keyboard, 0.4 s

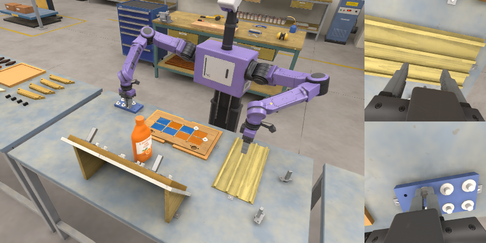R -311 831 1229, 0 100 0, -89 0 46, 11. L 340 757 802, 0 100 0, 46 0 89, 67. Base. Camera 865, 2 61 79, 100 -4 0

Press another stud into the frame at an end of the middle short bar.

R> d13 r30 s6 x11
